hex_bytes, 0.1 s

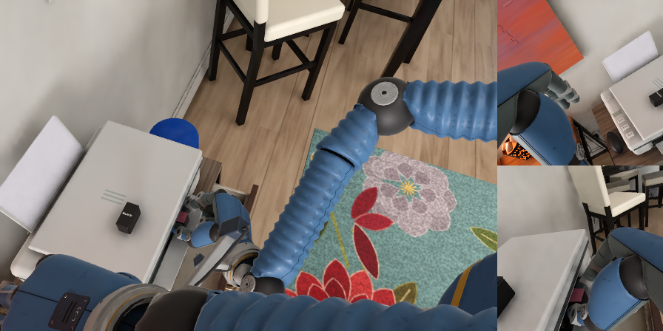R -56 898 373, -68 70 23, 31 -2 95, 10, tips 26 50 197, 29 98 200, 11 72 101, -18 69 90. L -136 588 97, 0 100 0, 96 0 -29, 154, tips 26 17 196, 37 -167 198, 7 -168 200, -22 -169 194. Camera 1701, 10 86 51, 99 -11 0

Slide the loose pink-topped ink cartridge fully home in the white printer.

800800800800800800EB17FF7EC8007FF815801800800800800800800800800800800800800000800800800800800800800800800800800800
